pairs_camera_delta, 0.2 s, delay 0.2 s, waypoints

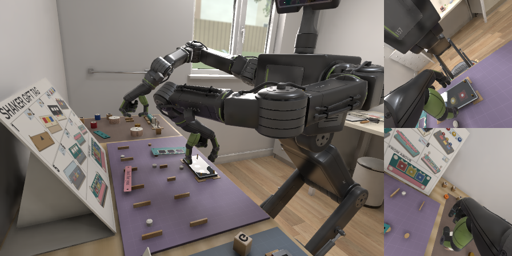R -227 -40 882, -5 95 31, -96 4 -26, 14, tips 17 26 106, 17 68 108, 6 43 74, -10 40 66, -21 39 60. L 28 96 692, -5 95 31, -91 9 -41, 59, tips 15 -10 124, 23 -84 125, 7 -83 125, -10 -41 66, -21 -39 60. Base. Camera 345, 5 -95 -31

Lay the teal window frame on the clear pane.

R: position x=+0 y=+0 z=+0 rotation rx=-0.1 ry=-0.1 rz=-0.1 grip=-1 thumb thumb_x=+1 thumb_y=+1 thumb_z=+0 index index_x=+0 index_y=+0 index_z=+0 middle middle_x=+0 middle_y=+0 middle_z=+0 ring ring_x=+0 ring_y=+0 ring_z=+0 little little_x=+0 little_y=+0 little_z=+0 | L: position x=-18 y=-20 z=+17 rotation rx=+0.7 ry=-14.9 rz=-3.9 grip=-10 thumb thumb_x=+0 thumb_y=-6 thumb_z=+0 index index_x=+0 index_y=+5 index_z=+0 middle middle_x=+0 middle_y=+4 middle_z=+0 ring ring_x=+0 ring_y=+0 ring_z=+0 little little_x=+0 little_y=+0 little_z=+0 | base forward=+0 left=+0 turn_left=+0.0
